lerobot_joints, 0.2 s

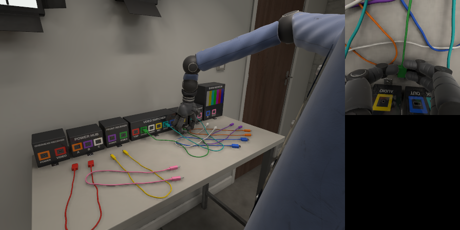R joints 109 47 -124 101 -64 3 51, 800 -352 4, 11 0 -99, -3 100 0, 11, tips 0 -20 158, 15 10 159, -15 18 160. Torso joints 659. Base. Camera 82 250 423, 77 -55 -33, -58 -81 0
{"j1.pos": 109.0, "j2.pos": 46.5, "j3.pos": -124.3, "j4.pos": 101.5, "j5.pos": -63.7, "j6.pos": 3.5, "j7.pos": 51.5, "grip.pos": 7, "thumb_x.pos": 0.0, "thumb_y.pos": -19.6, "thumb_z.pos": 157.9, "index_x.pos": 15.2, "index_y.pos": 10.1, "index_z.pos": 158.6, "middle_x.pos": -15.2, "middle_y.pos": 17.6, "middle_z.pos": 159.7, "t1.pos": 658.6, "forward.pos": 0.0, "left.pos": 0.0, "turn_left.pos": 0.0}

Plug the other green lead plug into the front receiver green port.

{"j1.pos": 110.3, "j2.pos": 46.8, "j3.pos": -123.6, "j4.pos": 102.0, "j5.pos": -65.2, "j6.pos": 4.2, "j7.pos": 51.6, "grip.pos": 0, "thumb_x.pos": 0.0, "thumb_y.pos": -6.3, "thumb_z.pos": 150.8, "index_x.pos": 15.2, "index_y.pos": 0.2, "index_z.pos": 153.5, "middle_x.pos": -15.2, "middle_y.pos": 5.8, "middle_z.pos": 154.4, "t1.pos": 658.6, "forward.pos": 0.0, "left.pos": 0.0, "turn_left.pos": 0.0}
